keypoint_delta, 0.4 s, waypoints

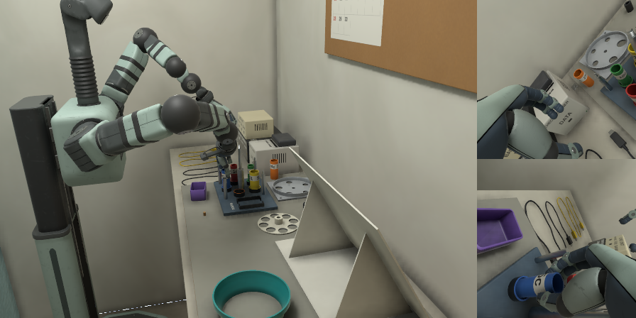R -65 527 1292, 16 98 9, -31 -3 95, 18, tips 12 24 105, 20 55 105, 5 54 105, -9 36 47. L -75 424 1440, 1 100 0, -98 1 -18, 44, tips 12 -11 104, 20 -67 105, 5 -68 105, -8 -34 56. Base. Camera 620, -2 35 94, 100 5 0

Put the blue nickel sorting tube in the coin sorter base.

R500506500496499514504500486t502518495i499489497m500493497r500500500 L500500500504500501495500499t500500500i500500500m500500500r500500500
